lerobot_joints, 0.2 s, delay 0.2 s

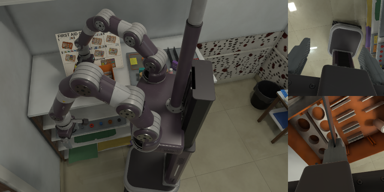R joints 19 45 22 77 0 37 68, 493 -335 138, -2 0 -100, -100 -6 2, 2. L joints -2 23 20 108 0 29 2, 418 179 213, 0 0 -100, 0 -100 0, 94. Torso joints 816. Base. Camera 38 611 1168, 6 -60 -80, -99 -12 2
{"right_j1.pos": 18.5, "right_j2.pos": 44.9, "right_j3.pos": 22.4, "right_j4.pos": 76.9, "right_j5.pos": -0.3, "right_j6.pos": 36.7, "right_j7.pos": 68.4, "right_grip.pos": 2, "left_j1.pos": -1.5, "left_j2.pos": 23.1, "left_j3.pos": 20.0, "left_j4.pos": 108.0, "left_j5.pos": -0.1, "left_j6.pos": 28.8, "left_j7.pos": 1.6, "left_grip.pos": 100, "t1.pos": 815.7, "forward.pos": 0.0, "left.pos": 0.0, "turn_left.pos": 0.0}

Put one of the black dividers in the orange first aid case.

{"right_j1.pos": 17.5, "right_j2.pos": 45.4, "right_j3.pos": 23.8, "right_j4.pos": 77.5, "right_j5.pos": -0.2, "right_j6.pos": 33.7, "right_j7.pos": 69.0, "right_grip.pos": 0, "left_j1.pos": -1.6, "left_j2.pos": 23.1, "left_j3.pos": 20.0, "left_j4.pos": 108.0, "left_j5.pos": -0.1, "left_j6.pos": 28.9, "left_j7.pos": 1.7, "left_grip.pos": 100, "t1.pos": 815.7, "forward.pos": -0.1, "left.pos": 0.0, "turn_left.pos": 0.0}
